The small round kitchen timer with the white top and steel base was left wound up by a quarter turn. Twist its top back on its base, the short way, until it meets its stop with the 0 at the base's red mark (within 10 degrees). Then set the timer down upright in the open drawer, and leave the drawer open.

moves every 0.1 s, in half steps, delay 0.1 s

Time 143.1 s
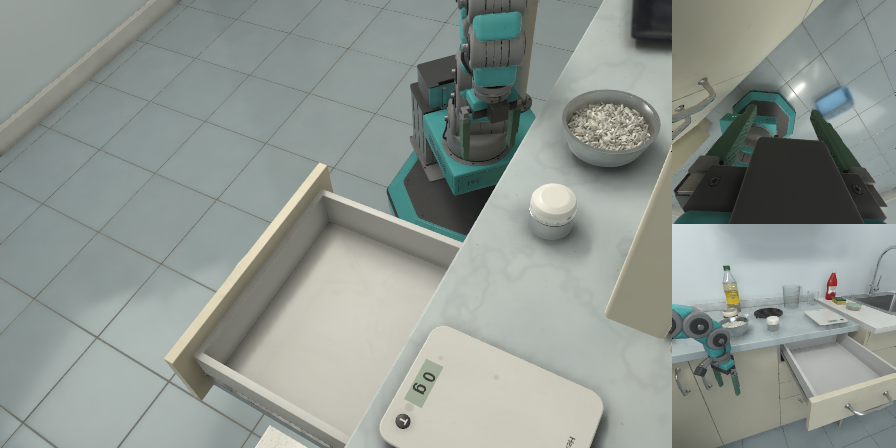C551 R540722462500600500403500477080e544648521

hold
R500496500
R500484500e500484500
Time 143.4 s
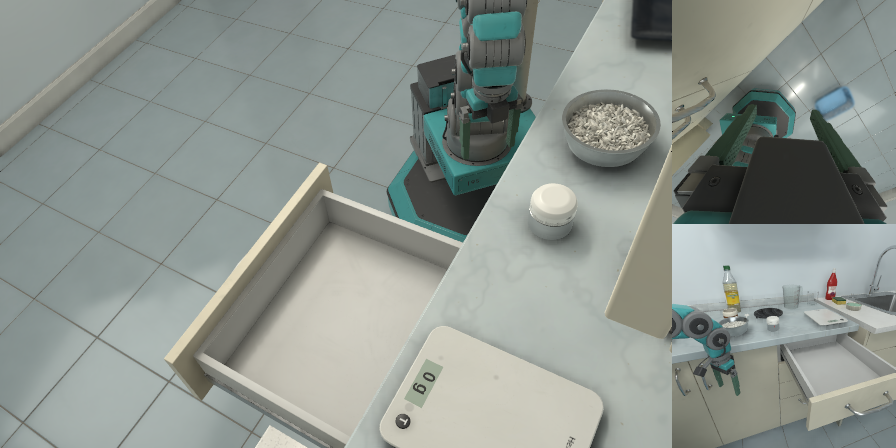C551 R540722462500600500403500477080e544648521

R499468498e500466500
R497454499e500456500
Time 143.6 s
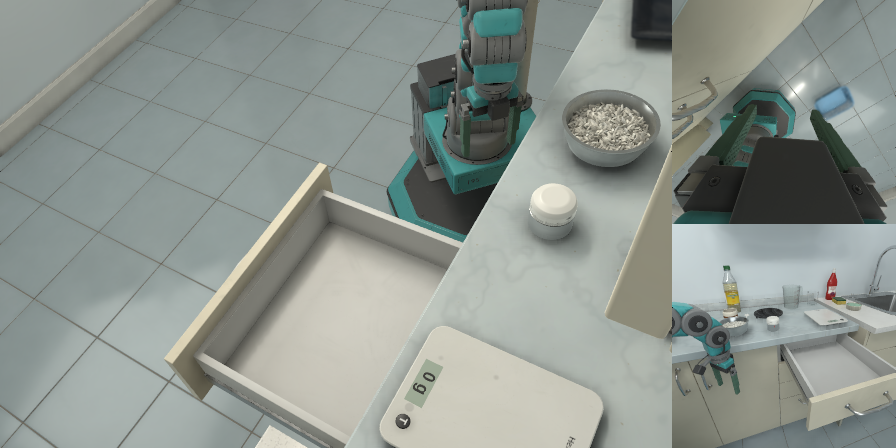C551 R540718461500600500403500477080e544645521

R498446501e500454500
R500448500e500456500
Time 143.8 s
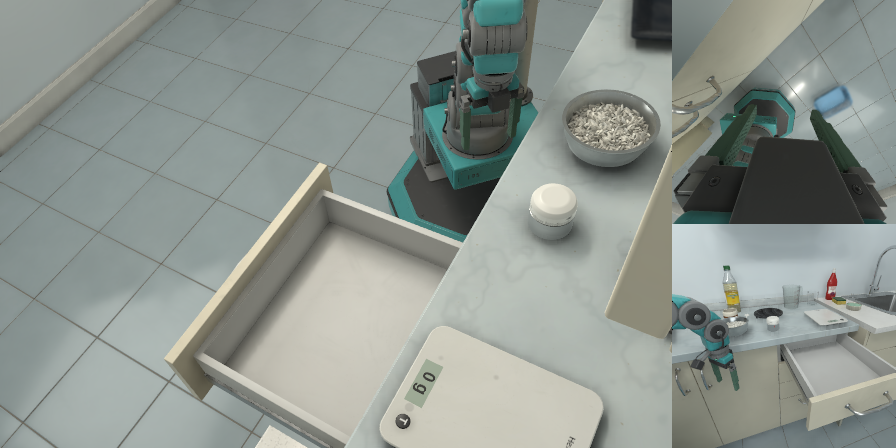C551 R540714461500600500403500477080e544642521

R500454500e500458500
R498460501e500460500
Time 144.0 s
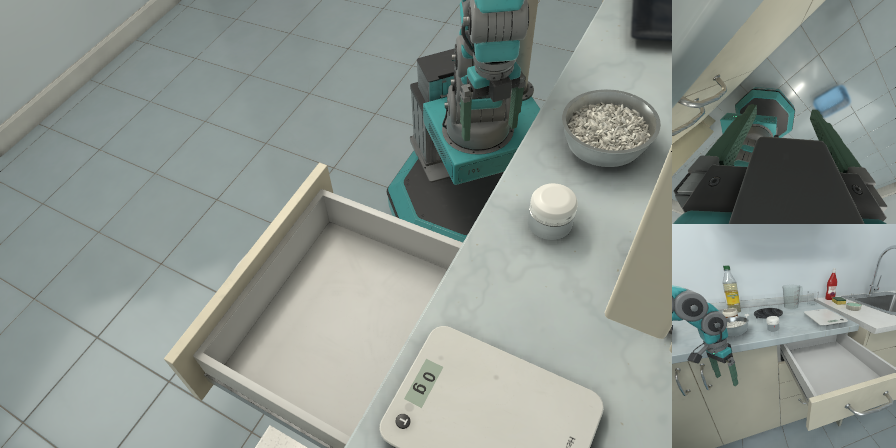C551 R540707461500600500403500477080e544635521

R498462501e500460500
R498460501e500460500
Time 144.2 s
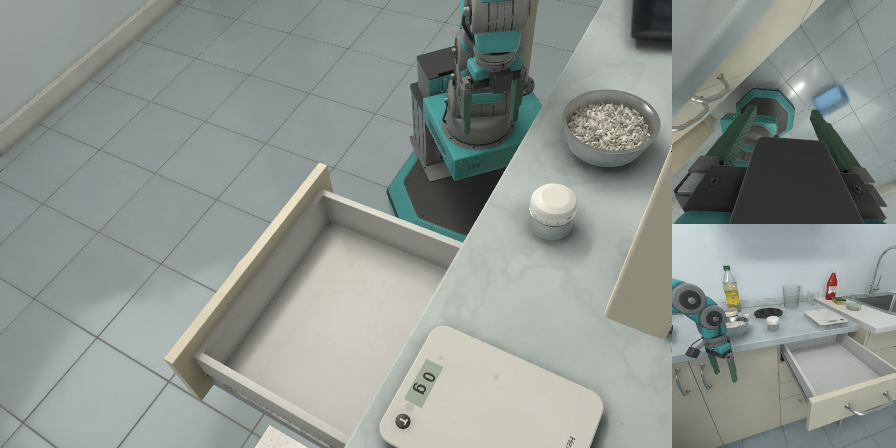C551 R540704461500600500403500477080e544633521

R500464500e500460500
R500476500e500466500
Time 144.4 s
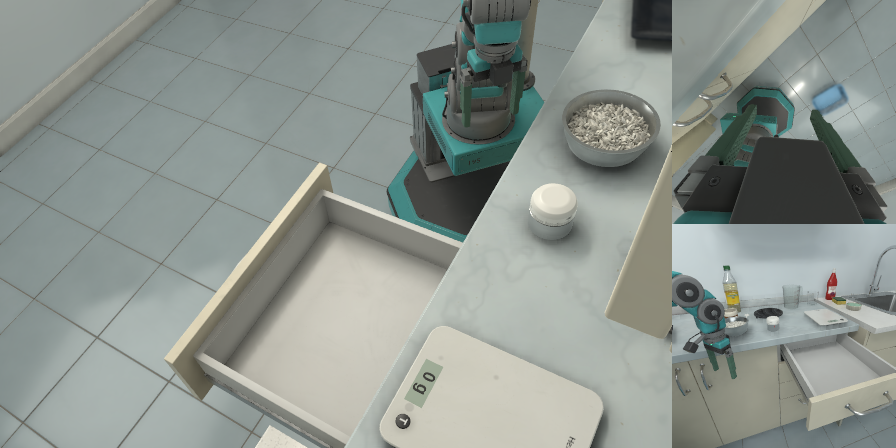C551 R540699461500600500403500477080e544626521

hold
hold
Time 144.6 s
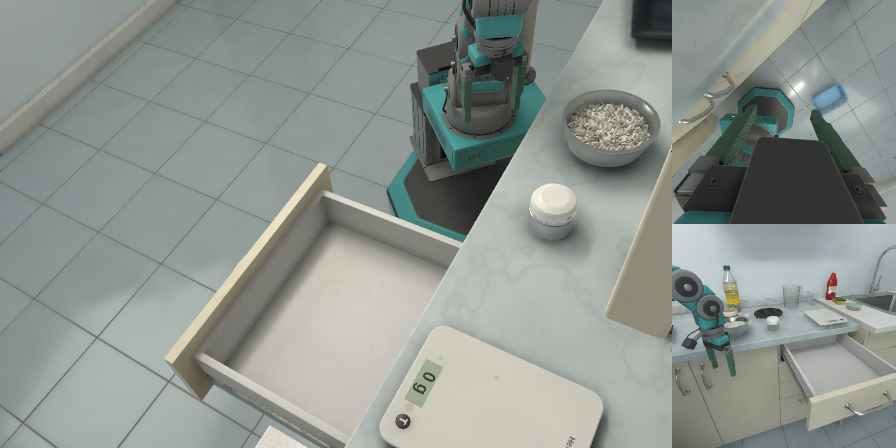C551 R540698461500600500403500477080e544624521

hold
hold
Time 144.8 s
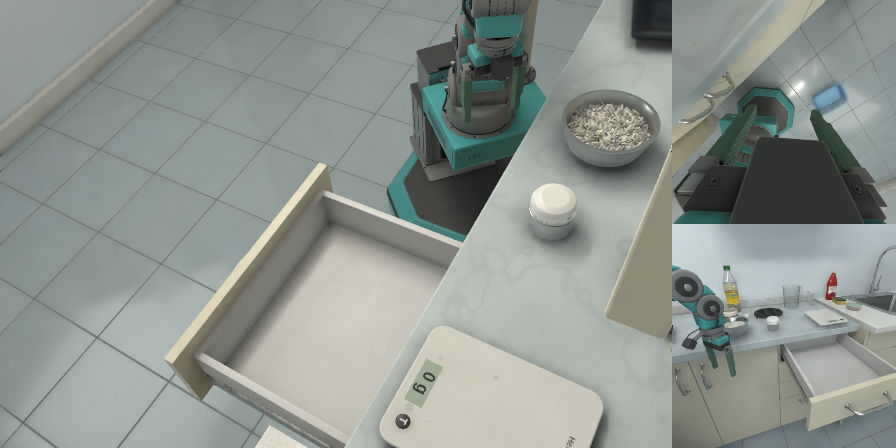C551 R540698461500600500403500477080e544624521

hold
R499478496495506498500
R496456491488512496500
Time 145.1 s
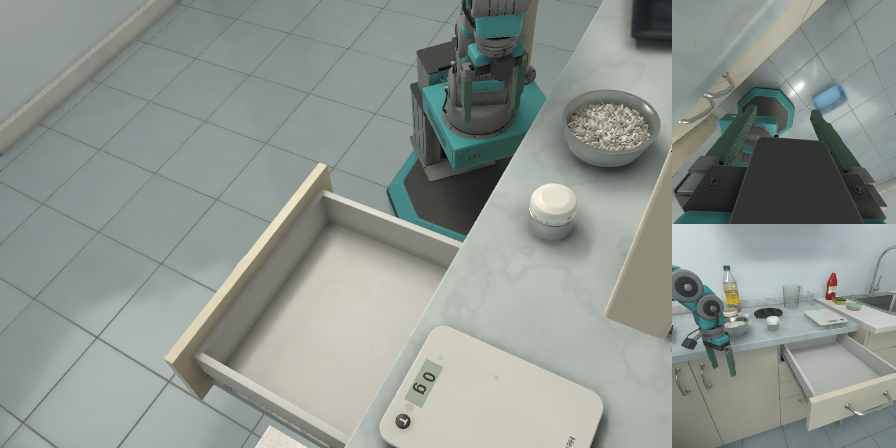C551 R540698461500600500403500477080e544624522

R493432483480518497500
R493412477475524497500
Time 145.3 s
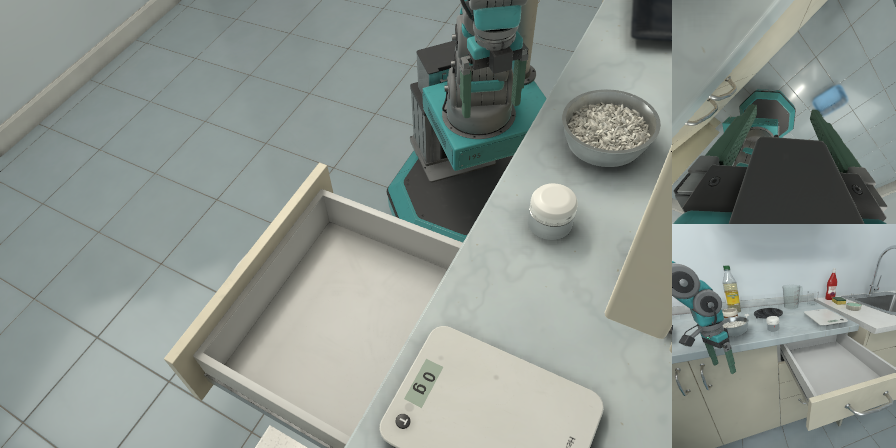C551 R540692460501600494401500483080e544622525

R494396472471530496500
R494388464465534499500
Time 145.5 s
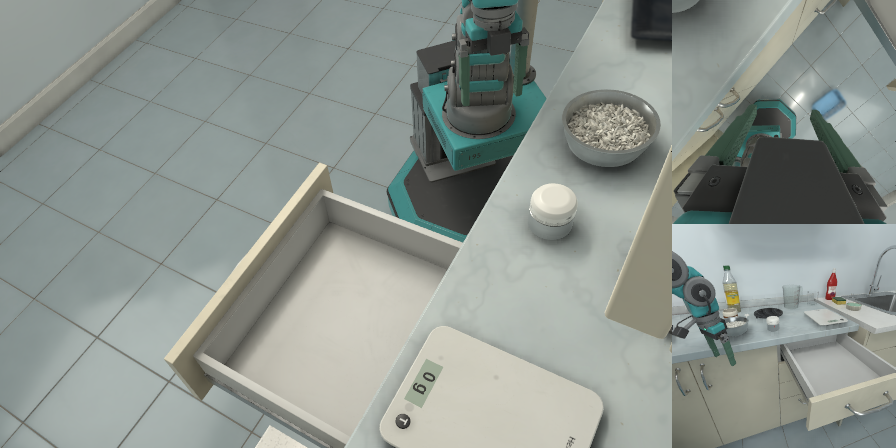C551 R539684458501599487401500490080e544621527

R502398445462540502500
R509416425463546504500
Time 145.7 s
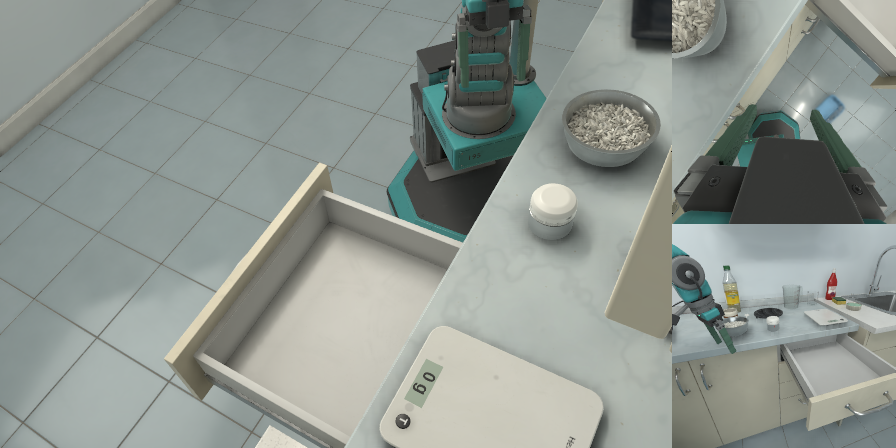C551 R539672454499597474400500503080e546619530

R524450407466548507500
R532478391468548511500
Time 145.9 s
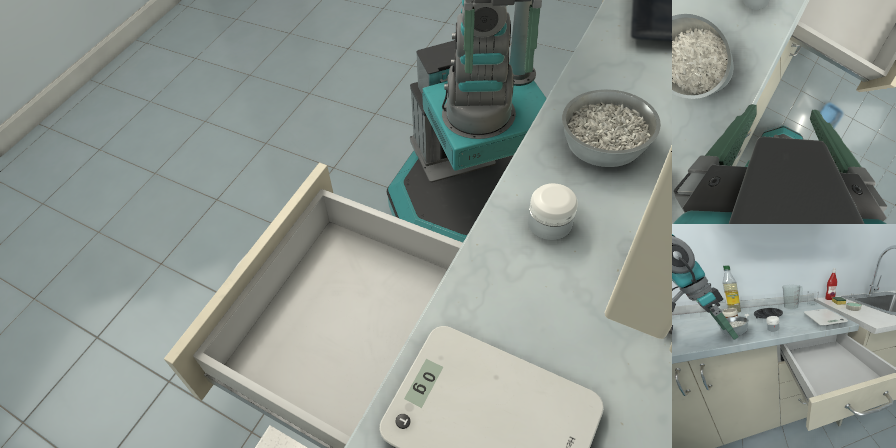C551 R540662446492592462402500520080e551618529

R539500386472544511500
R540510388475542512500
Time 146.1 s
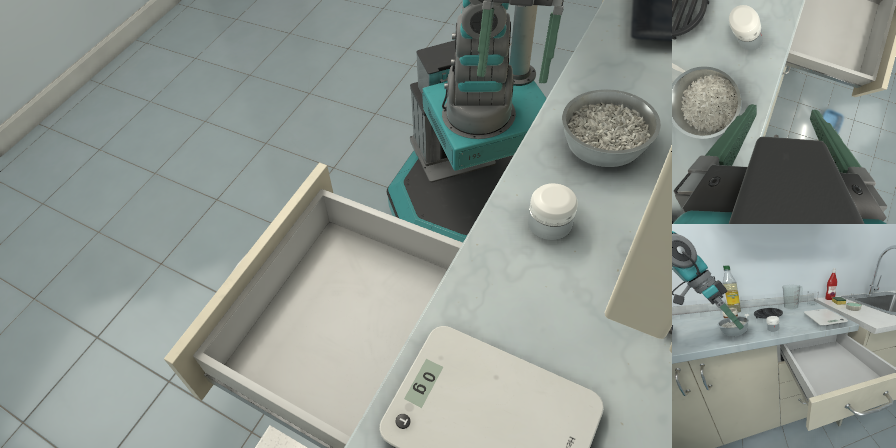C551 R545659432478586453409499541080e565621519

R539516390477542513500
R538516393477542513500
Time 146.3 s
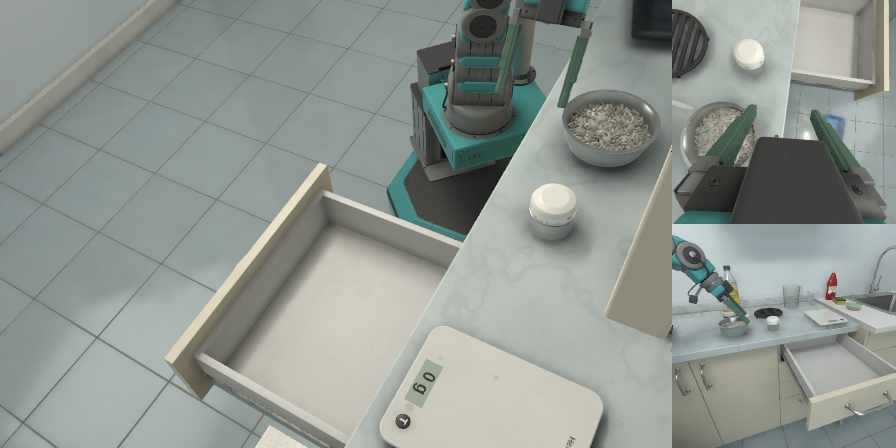C551 R548660423470582451414499552080e570623514

R530514411481534512500
R524512429485526510500
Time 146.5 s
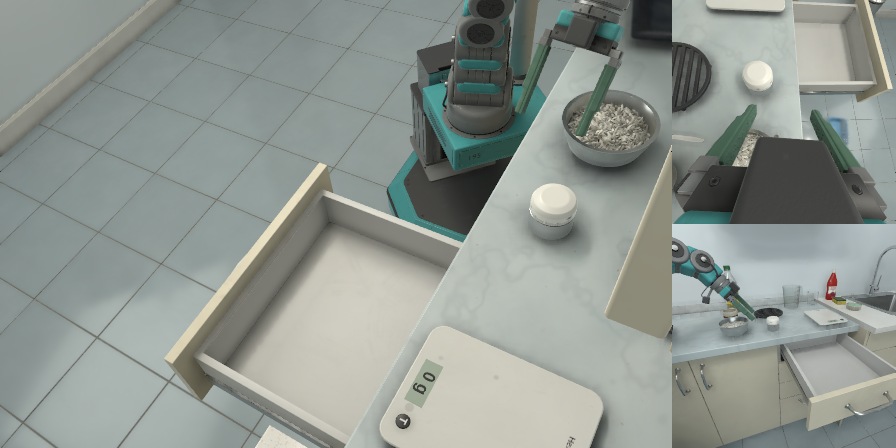C551 R553662408455575452426499567080e579632496

R518508446488520509500
R514506458492516507500e512540433
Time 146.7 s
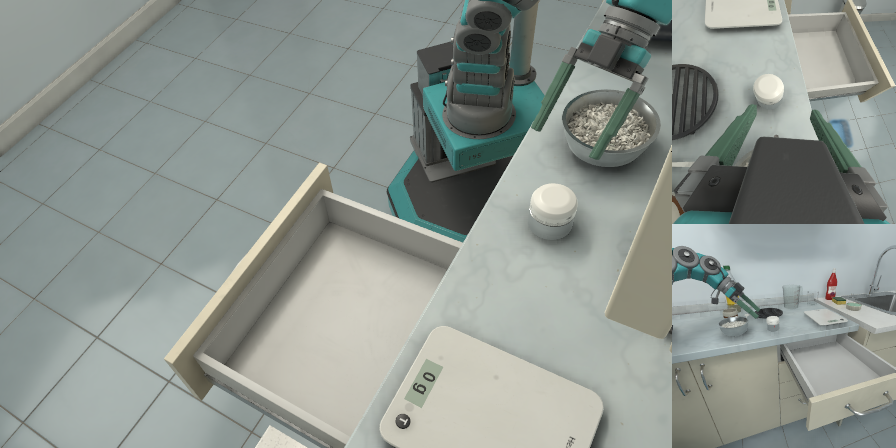C551 R555663403449572453431499573080e580635491

R508504476495510504500
R505502490
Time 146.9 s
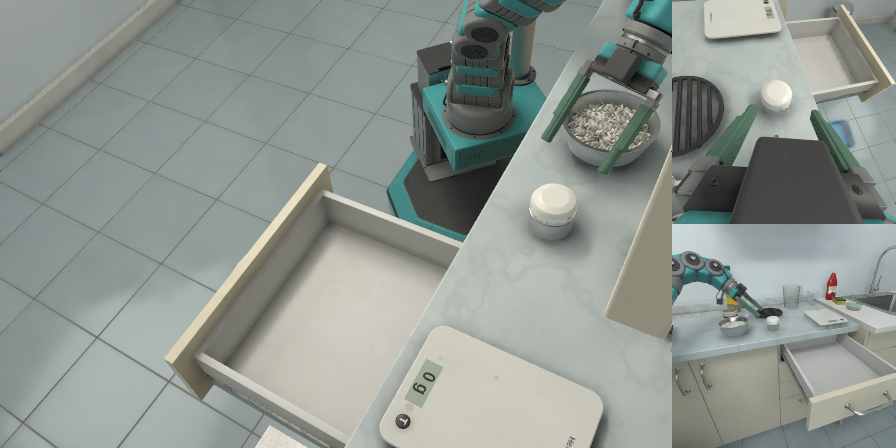C551 R557664398444569454436500577080e581640483

R496496501
hold
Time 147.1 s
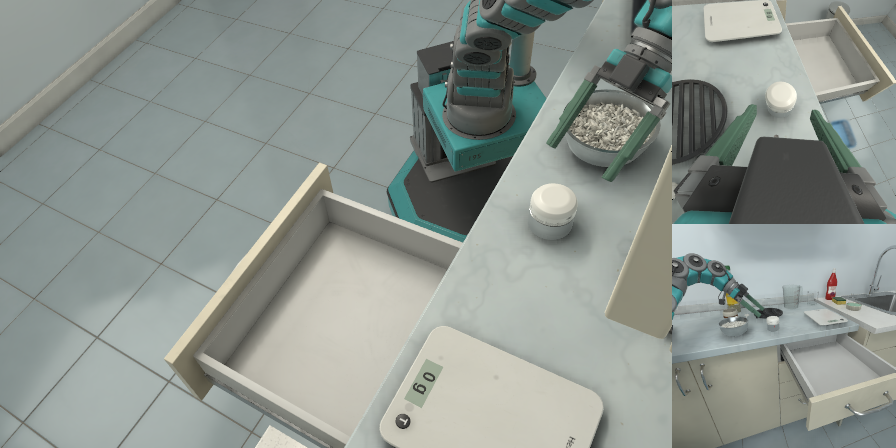C551 R558664397443568454437500578080e582641481

hold
hold
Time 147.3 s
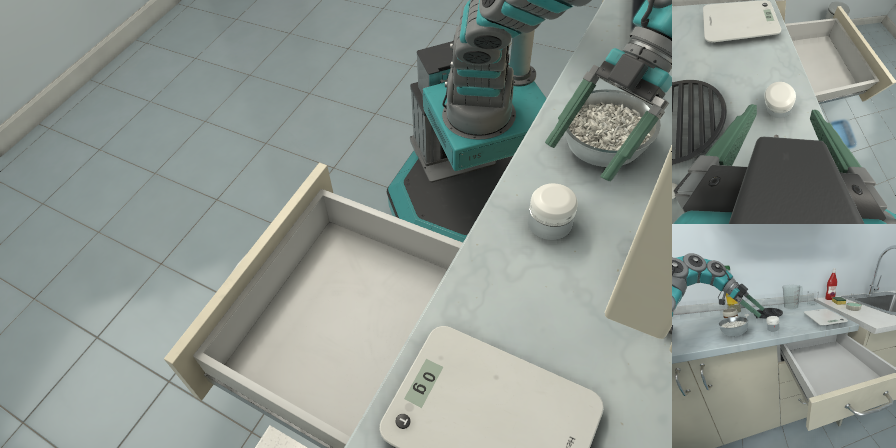C551 R558664397443568454437500578080e582641482

hold
R496496501
hold
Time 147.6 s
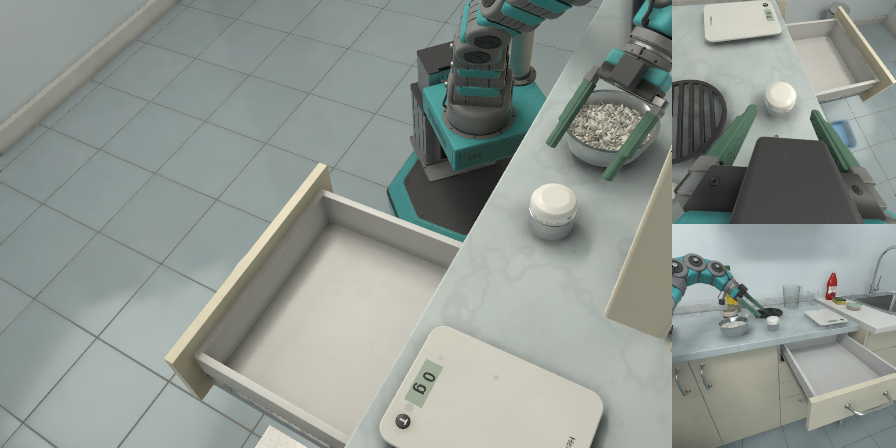C551 R558664397443568454437500578080e582641482

hold
R496502501
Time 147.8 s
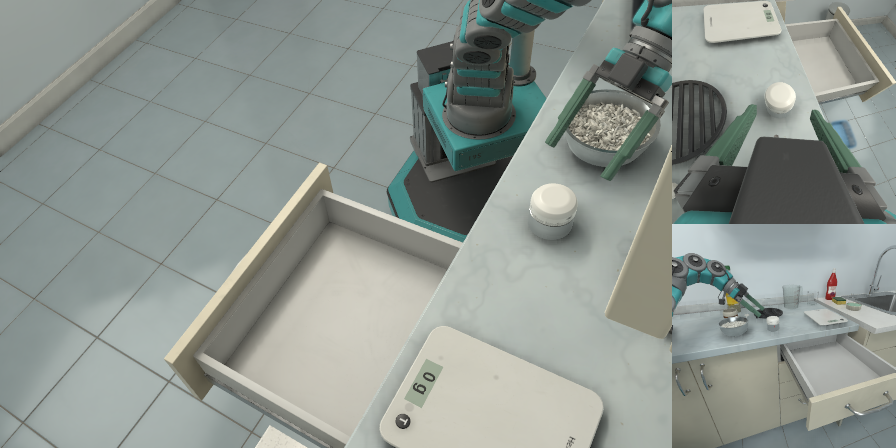C551 R558664397443568454437500578080e582641482

R491512493501500497500
R485524482503500497500e496498489
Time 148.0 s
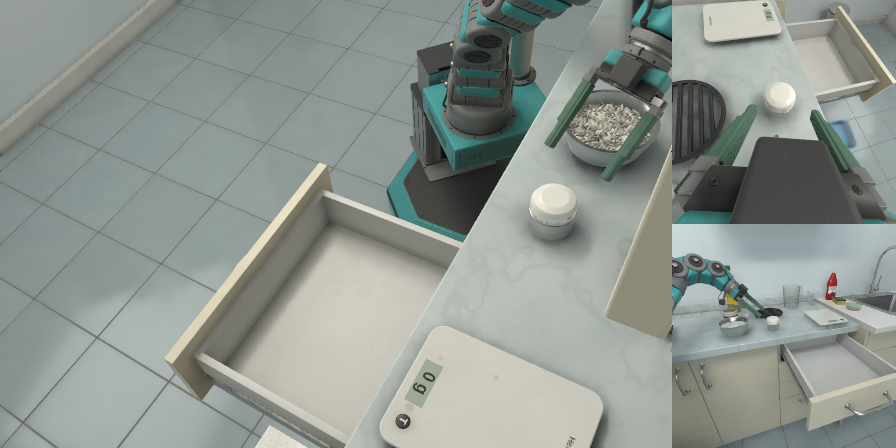C551 R557665397443569454437500578080e582641482

R474536472504500494500
R468542467504500494500
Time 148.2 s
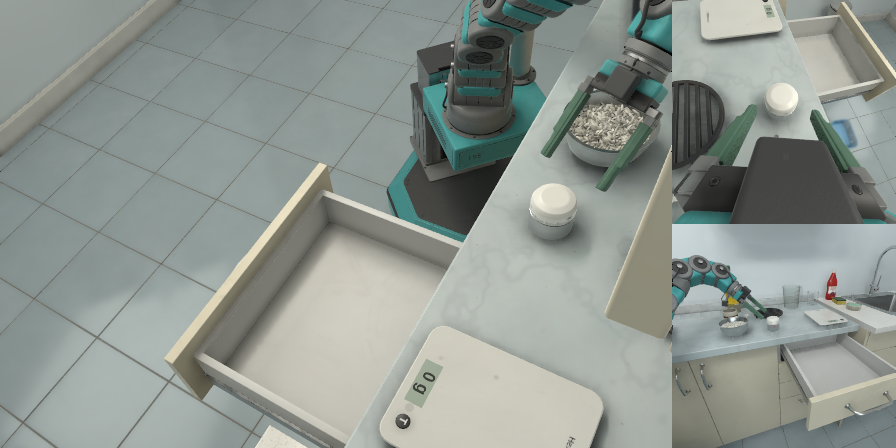C551 R555669393445571456437500578080e580641479

R464532469502500495500
R471518475501498497460
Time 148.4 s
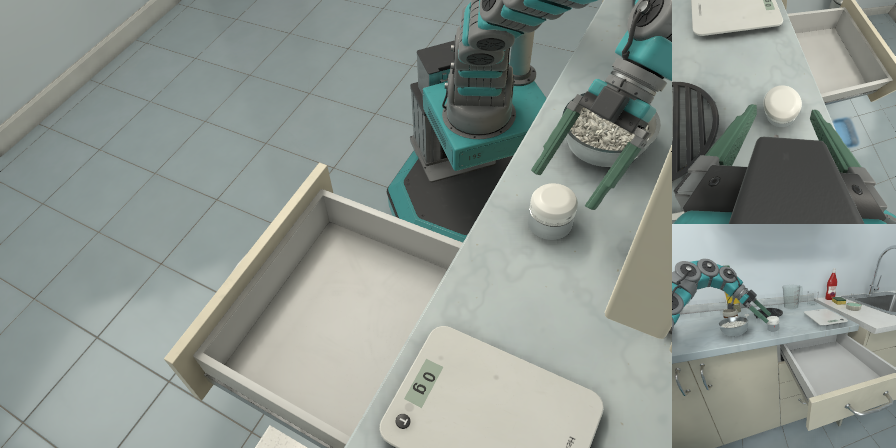C551 R551673389446572457437500578080e578642476

R479508485501498497460
R486504492501500497460
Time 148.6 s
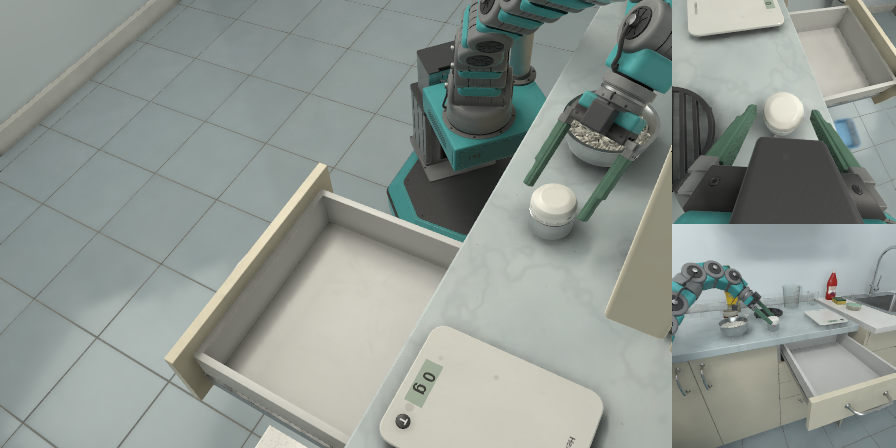C551 R549674388447573457437500577080e576642475

hold
R498498501500500500460
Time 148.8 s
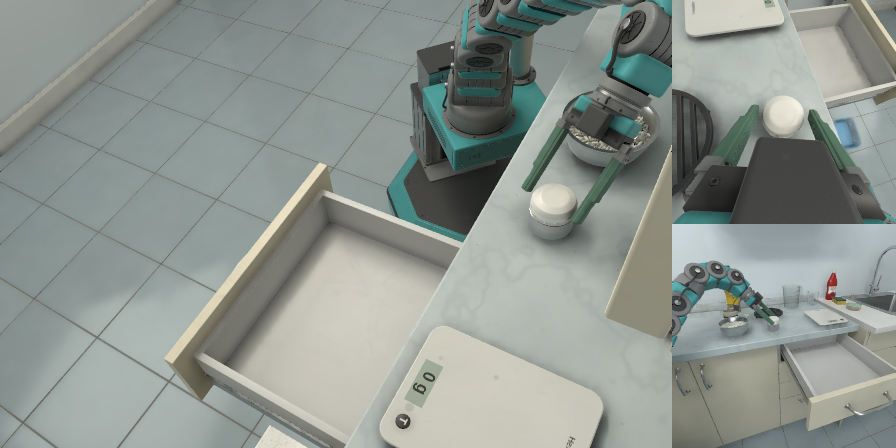C551 R548675387447574457437500578064e575642473

R499498503498500501460
R499498503498500501490
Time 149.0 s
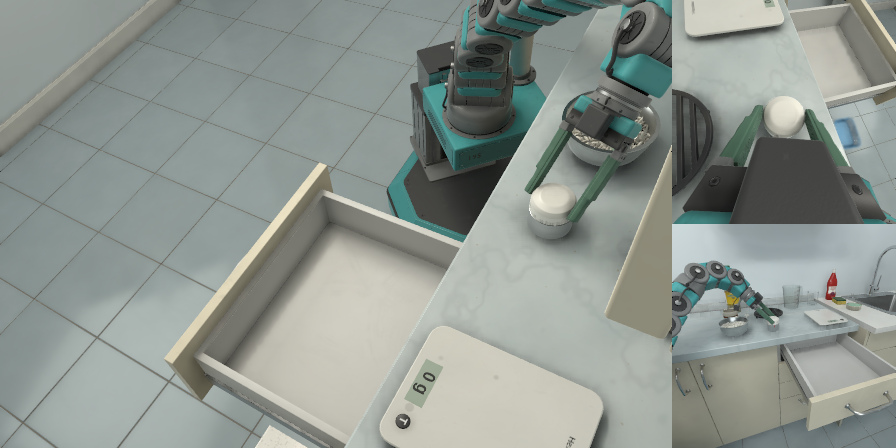C551 R548675387447573457437500578061e575642473

R499498503500500500490
R498498501502500499490
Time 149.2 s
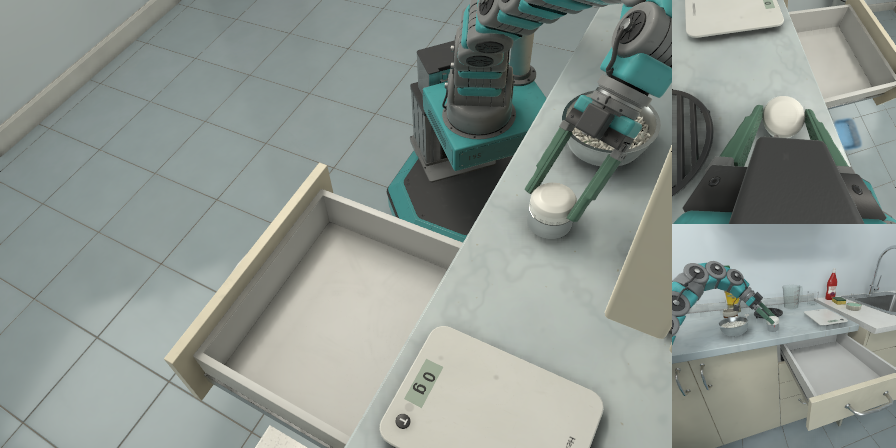C551 R548675387447573457437500578061e575642474

hold
hold
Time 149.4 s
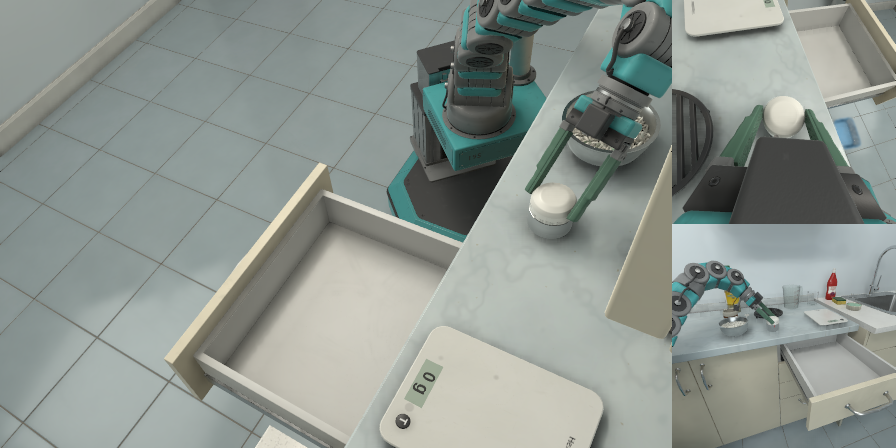C551 R548675387447574457437500578061e575642473

hold
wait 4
R498502501
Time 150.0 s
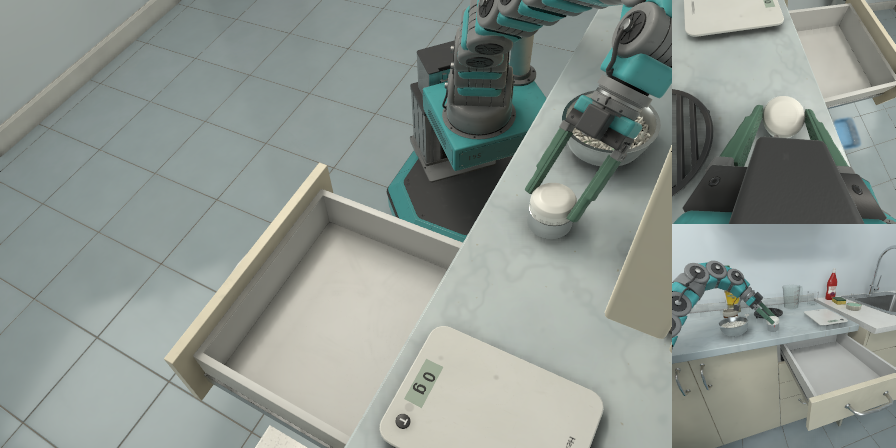C551 R548675387447573457437500578061e575642473

R498508501
R499514503500498500500
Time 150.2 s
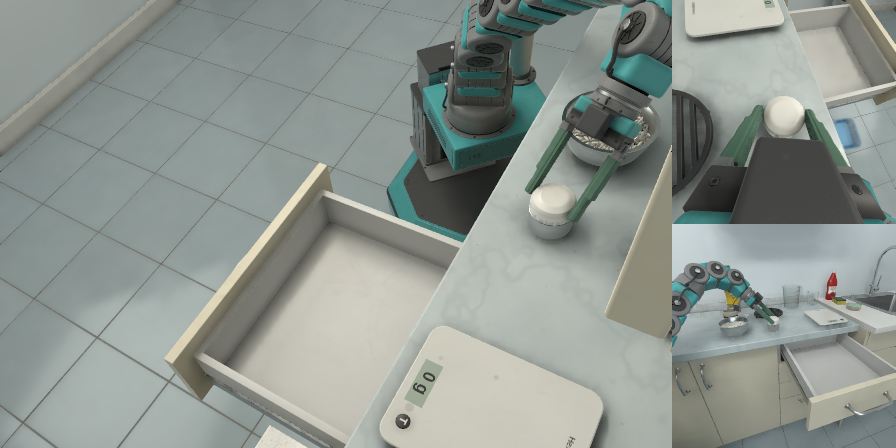C551 R548675387447573457437500578061e575642474

R499518503
R498518501504494499500
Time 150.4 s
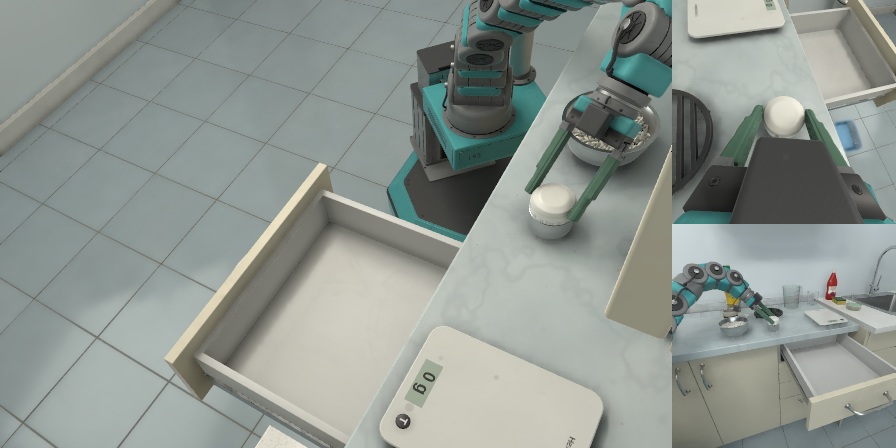C551 R548675387447572455436501577061e576642475

R498516501506486498500
R498516501505478496500
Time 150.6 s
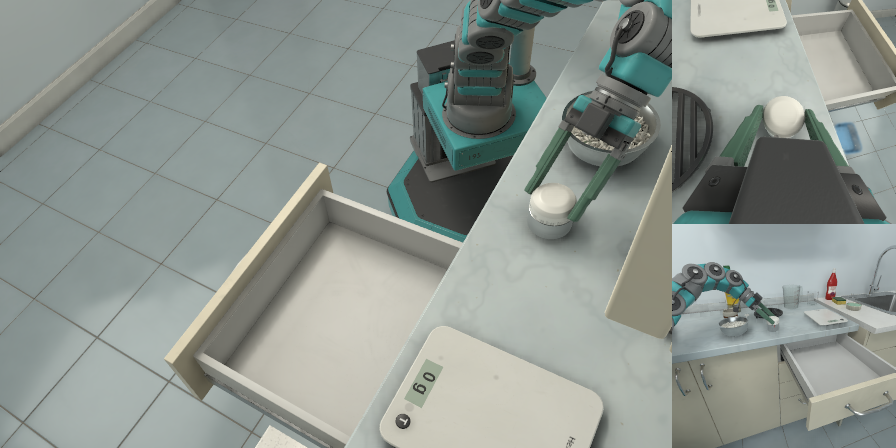C551 R548675387448571453433500575061e576641476

R500516500505472496500
R500514500506468498500
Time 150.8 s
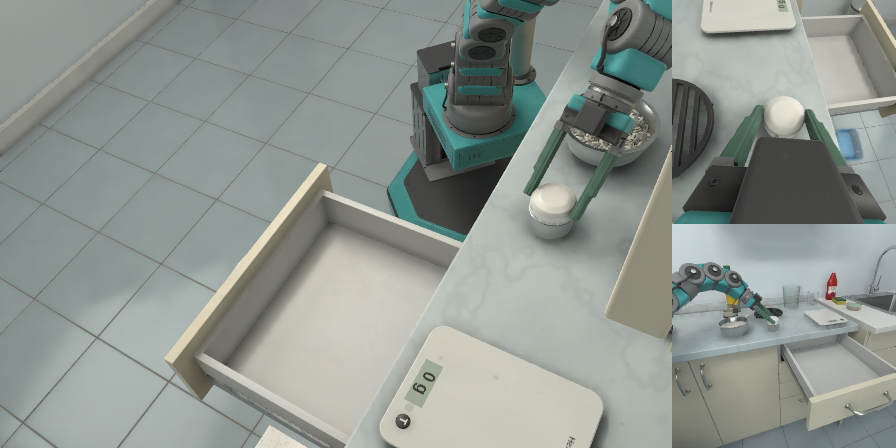C551 R548675387453571448427500568061e575639480

R500514500506468498500
R500514500506468498500
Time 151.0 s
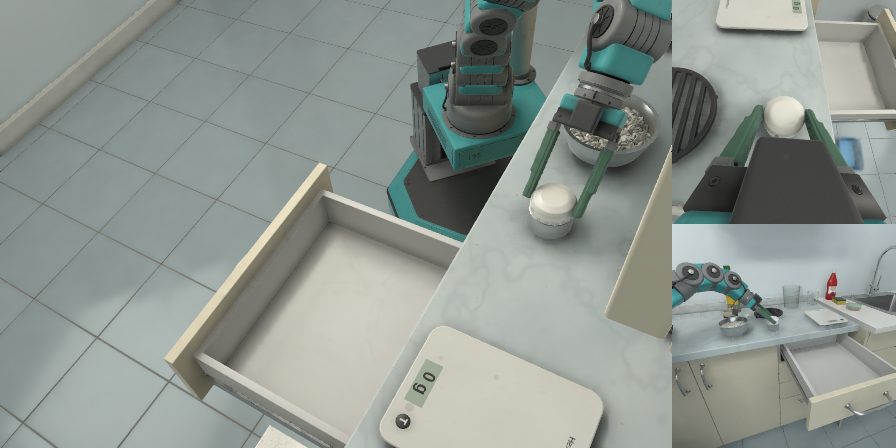C551 R548675387460571443419500558061e573636485

R500514500506466498500
R500514500506466498500
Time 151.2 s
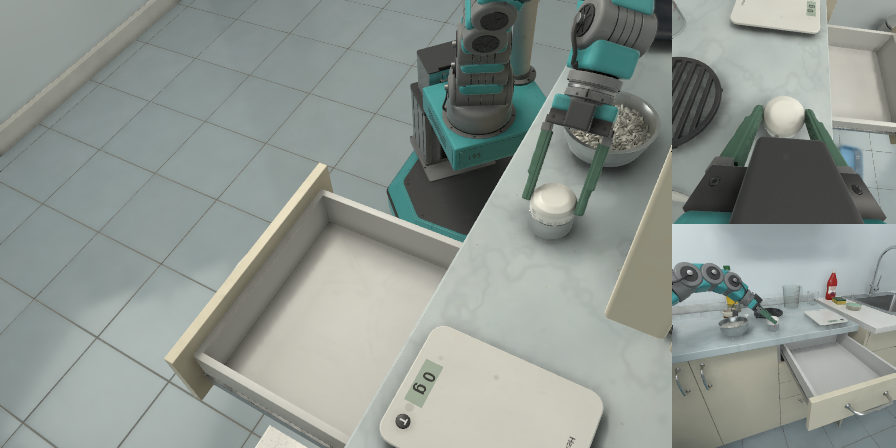C551 R549675386467571438412500547061e570634489

R500514500506468500500
R500514500506468500500
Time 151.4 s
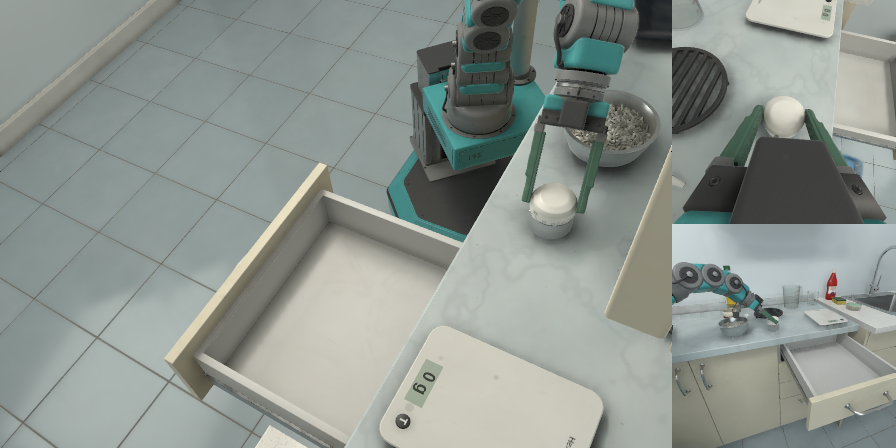C551 R549675386475572435407500536060e566632492

R500514500504466500500
R499514503504466500500
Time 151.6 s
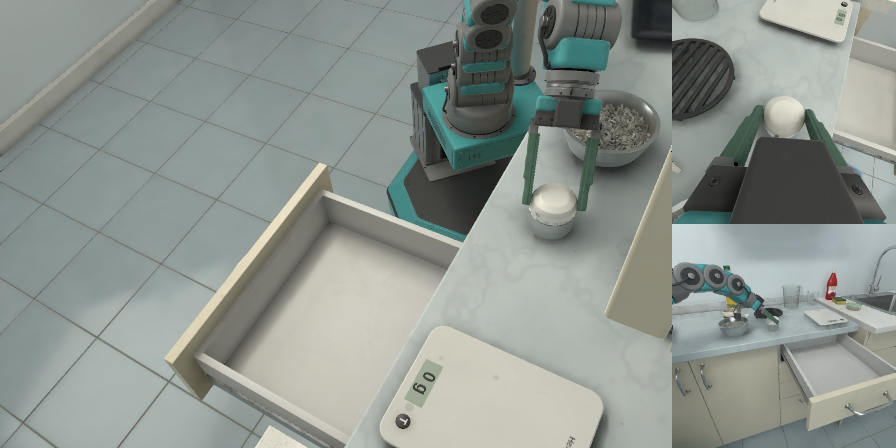C551 R549675386486571431402500521060e558630495

R501516502506466500500
R501516502507466502500
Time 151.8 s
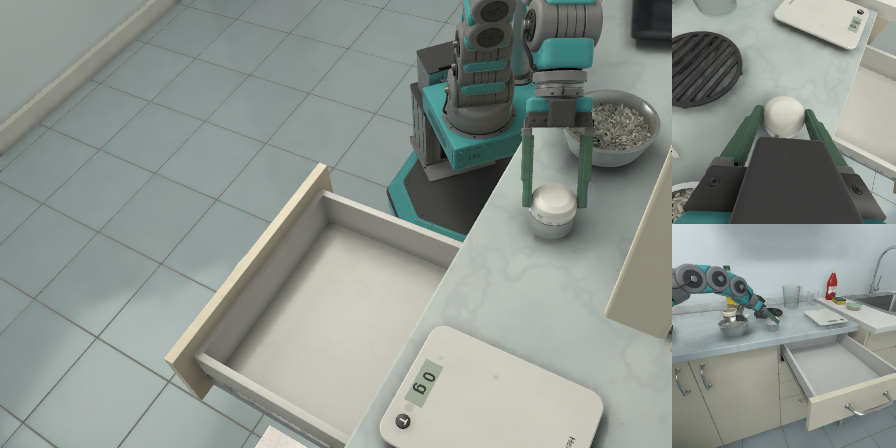C551 R549675386493571430401500511060e555629496

R501514502505468502500
R501514502505468502500
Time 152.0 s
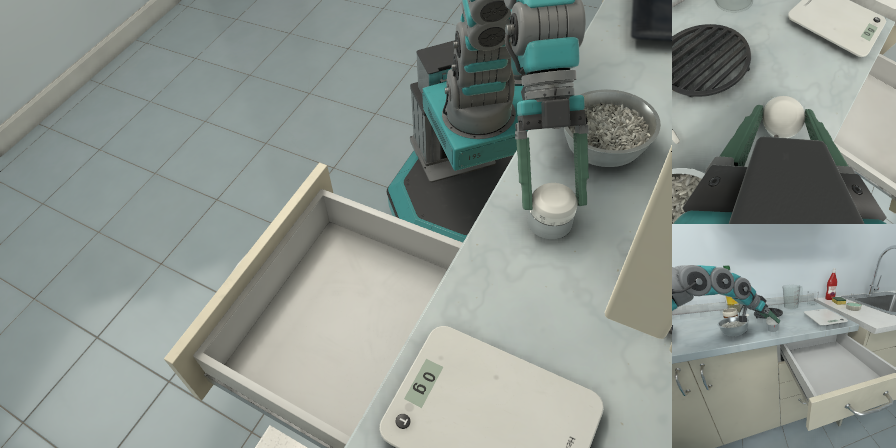C551 R550675386501572430400500498060e549629496

R501514502504466500500
R500514500504466500500
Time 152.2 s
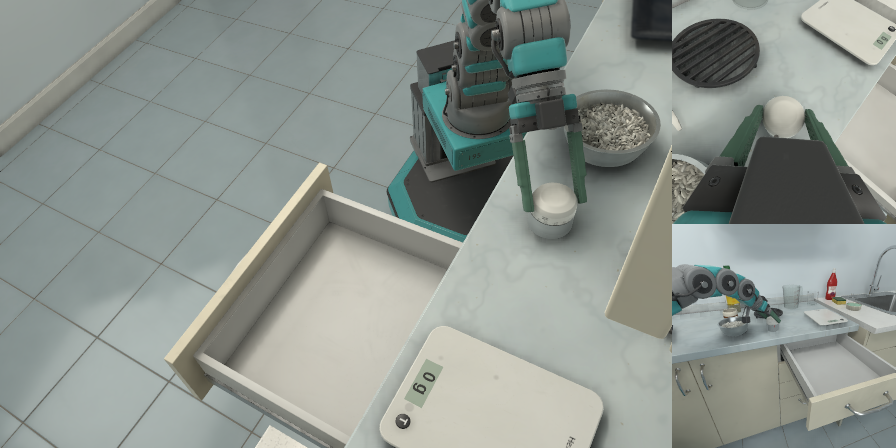C551 R550675386510572431401500486060e543630495

R500514500503466503500
R500512500503466501500
